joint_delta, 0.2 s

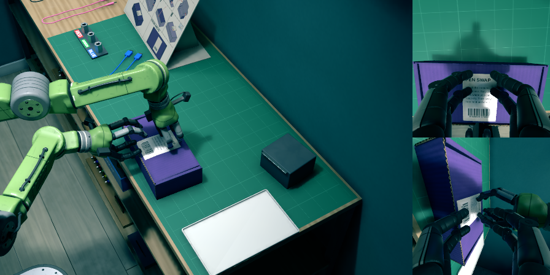R joints -48 -49 96 41 99 63 -121, 533 25 921, 92 -7 -38, 37 -3 93, 43, tips 18 -30 147, 18 30 147, -18 30 147, -18 -30 147. L joints -20 21 62 17 33 -110 141, 633 14 890, 17 -1 -99, -7 -100 0, 30, tips 18 23 147, 18 -23 146, -18 -25 148, -18 26 148. Torso joints 675. Base. Camera 183 -953 2033, 35 58 -73, 86 -51 0

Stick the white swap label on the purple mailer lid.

R498497500502499501501501t500500500i500500500m500500500r500500500 L500497497503497506497499t500500500i500500500m500498501r500501500 B500500500
